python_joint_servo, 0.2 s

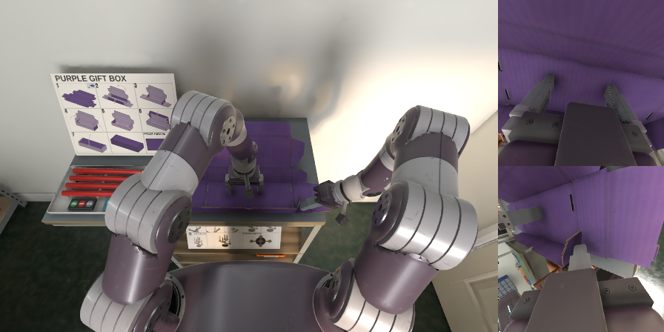R joints 25 32 45 94 61 45 -84, 369 -182 32, 6 65 -75, 4 -76 -65, 0. L joints -25 45 20 91 -1 23 25, 435 15 15, 1 0 -100, 0 -100 0, 92. Torso joints 702. Base. Head 0 55. Camera 12 -1 767, 57 0 -82, 0 -100 0
right.servo_j([0.438, 0.562, 0.780, 1.635, 1.063, 0.785, -1.464])
right.gripper.move(0.000)
left.servo_j([-0.435, 0.789, 0.348, 1.592, -0.011, 0.408, 0.445])
left.gripper.move(0.092)
torso.move(0.702)
base.move(0.000, 0.000, 0.000)
head.move(0.001, 0.960)

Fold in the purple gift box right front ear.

right.servo_j([0.347, 0.556, 0.775, 1.620, 1.133, 0.784, -1.428])
left.servo_j([-0.443, 0.810, 0.351, 1.580, -0.046, 0.408, 0.481])
left.gripper.move(0.093)
head.move(0.001, 0.962)
